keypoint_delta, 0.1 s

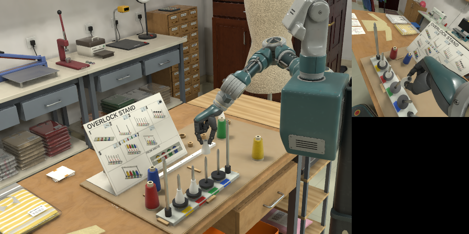R 66 721 1409, -3 97 -24, -99 1 15, 6, tips 15 30 124, 16 58 125, 7 45 63, -10 42 56, -22 42 51. Base. Camera 941, -2 40 92, 100 6 0

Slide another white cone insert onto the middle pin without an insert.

R492505487494501502506501500t501514496i502486495r500500500l500500500 B500500500
